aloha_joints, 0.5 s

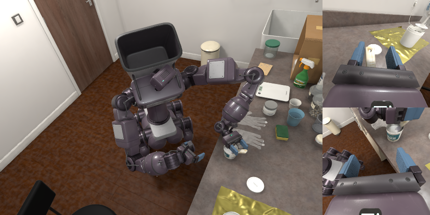R joints 76 20 -16 105 -90 87 -42, 634 73 148, -33 86 -38, 94 35 -1, 94. L joints -48 132 54 127 -19 -84 -51, 712 306 132, 99 15 -2, 15 -99 -1, 55. Torso joints 70. Camera 1272 -186 1205, -69 12 -71, 30 95 -12
[-0.844, 2.311, 0.944, 2.213, -0.328, -1.463, -0.884, 0.59, 1.324, 0.352, -0.281, 1.836, -1.576, 1.512, -0.731, 1.00, 0.070]

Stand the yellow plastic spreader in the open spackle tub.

[-0.811, 2.279, 0.948, 2.258, -0.311, -1.463, -0.917, 1.00, 1.324, 0.352, -0.281, 1.836, -1.576, 1.512, -0.731, 1.00, 0.070]
